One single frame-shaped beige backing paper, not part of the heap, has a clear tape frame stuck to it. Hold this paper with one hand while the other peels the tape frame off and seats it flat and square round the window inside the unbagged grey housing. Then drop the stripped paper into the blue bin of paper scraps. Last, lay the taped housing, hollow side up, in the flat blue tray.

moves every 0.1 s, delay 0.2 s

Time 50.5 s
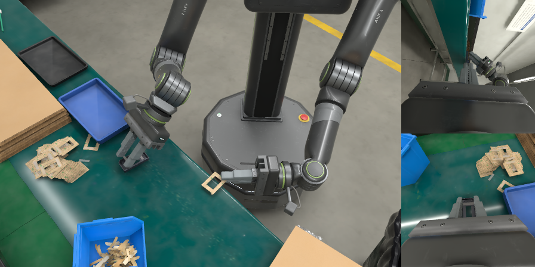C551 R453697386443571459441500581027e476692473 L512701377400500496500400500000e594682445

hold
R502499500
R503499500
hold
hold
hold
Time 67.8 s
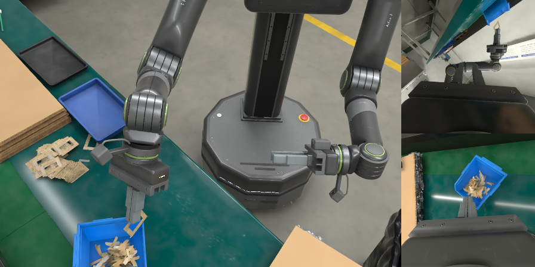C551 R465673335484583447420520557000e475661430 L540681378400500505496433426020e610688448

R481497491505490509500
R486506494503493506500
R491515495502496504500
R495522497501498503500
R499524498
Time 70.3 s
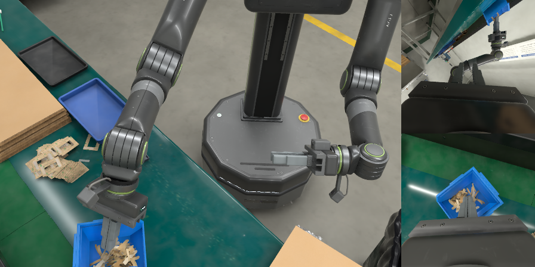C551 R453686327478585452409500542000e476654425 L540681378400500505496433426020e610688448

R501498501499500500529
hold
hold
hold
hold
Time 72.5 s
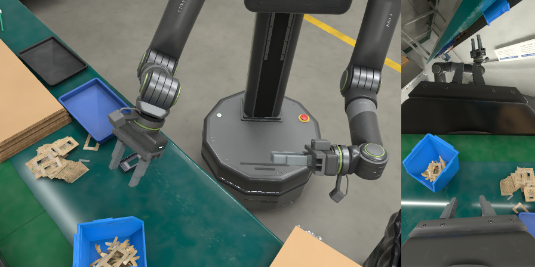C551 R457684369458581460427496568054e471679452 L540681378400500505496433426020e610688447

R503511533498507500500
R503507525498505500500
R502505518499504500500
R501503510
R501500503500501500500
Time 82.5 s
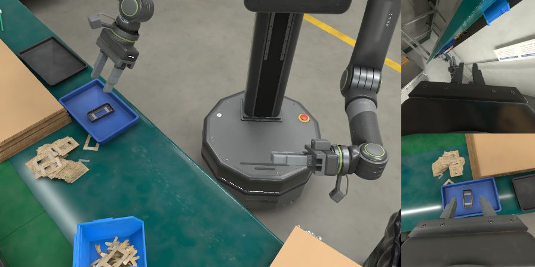C551 R435677433451579463439500579054e422597502 L540681378400500505496433426020e610688447

done
